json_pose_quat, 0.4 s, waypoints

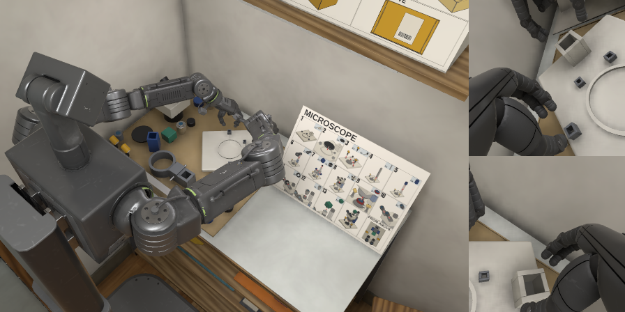R 661 -41 95, -4 22 -98, 100 3 -4, 55, tips 13 6 104, 20 73 106, 5 73 106, -8 34 56, -18 33 49. L 655 91 74, 0 1 -100, -66 75 0, 28, tips 13 -19 104, 20 -59 105, 5 -60 105, -9 -34 56, -18 -33 50. Base. Camera -182 -638 1278, 48 40 -78, 64 -77 0
{"right": {"position": [0.661, -0.041, 0.095], "rotation": [0.091, -0.692, -0.713, -0.063], "gripper": 0.055, "thumb": [0.013, 0.006, 0.104], "index": [0.020, 0.073, 0.106], "middle": [0.005, 0.073, 0.106], "ring": [-0.008, 0.034, 0.056], "little": [-0.018, 0.033, 0.049]}, "left": {"position": [0.655, 0.091, 0.074], "rotation": [0.001, -0.351, 0.936, 0.003], "gripper": 0.028, "thumb": [0.013, -0.019, 0.104], "index": [0.020, -0.059, 0.105], "middle": [0.005, -0.060, 0.105], "ring": [-0.009, -0.034, 0.056], "little": [-0.018, -0.033, 0.050]}, "base": [0.000, 0.000, 0.000]}

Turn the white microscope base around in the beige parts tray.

{"right": {"position": [0.657, -0.044, 0.090], "rotation": [0.100, -0.859, -0.492, -0.100], "gripper": 0.054}, "left": {"position": [0.655, 0.091, 0.075], "index": [0.020, -0.060, 0.105], "middle": [0.005, -0.060, 0.106], "ring": [-0.009, -0.034, 0.055]}}
